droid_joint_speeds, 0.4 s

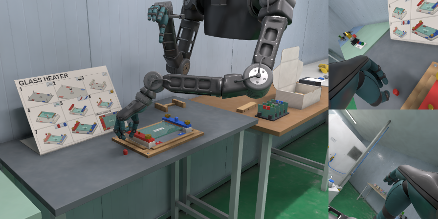R joints 10 6 -27 141 28 -64 -6, 419 41 449, 46 54 -70, 44 54 71, 96, tips 15 -12 123, 21 106 124, 4 106 125, -13 107 122. L joints 30 20 -49 86 13 -62 40, 580 77 78, 0 -1 -100, -99 16 0, 14, tips 15 -34 123, 23 -63 124, 6 -64 124, -10 -41 66. Torso joints 526. Base. Camera 1048 1102 546, -50 -81 -31, -85 52 0

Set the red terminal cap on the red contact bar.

[0.00, 0.00, 0.00, 0.00, 0.00, 0.00, 0.00, 0.00, 0.000, 0.000, 0.000, 0.000, 0.000, 0.000, 0.000, 0.000, 0.000, 0.000, 0.000, 0.000, -0.01, -0.03, 0.00, -0.07, -0.06, 0.03, 0.04, 0.74, 0.000, 0.000, 0.000, 0.000, 0.000, 0.000, 0.000, 0.000, 0.000, 0.000, 0.000, 0.000, 0.000, 0.000, 0.000, 0.000]
